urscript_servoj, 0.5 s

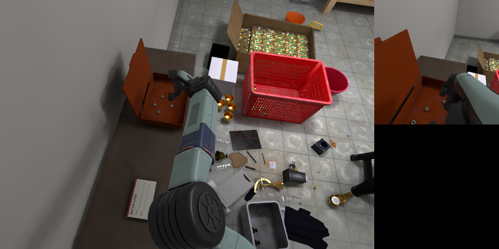R joints 119 -53 120 81 94 41 -18, 644 379 128, 1 57 -82, 100 -1 0, 30, tips 16 16 107, 16 79 107, 6 43 74, -10 40 66, -21 39 59. Camera 121 285 807, 49 1 -87, 13 -99 6
servoj([2.0762, -0.9324, 2.1001, 1.4166, 1.6377, 0.7080, -0.3171])
rq_move(175)
set_thumb([0.016, 0.016, 0.107])
set_index([0.016, 0.079, 0.107])
set_middle([0.006, 0.043, 0.074])
set_ring([-0.010, 0.040, 0.066])
set_little([-0.021, 0.039, 0.059])

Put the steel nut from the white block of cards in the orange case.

servoj([2.0800, -0.9169, 2.0882, 1.4225, 1.6256, 0.7237, -0.3167])
rq_move(174)
set_thumb([0.015, 0.016, 0.107])
set_middle([0.007, 0.043, 0.074])
set_little([-0.021, 0.039, 0.060])
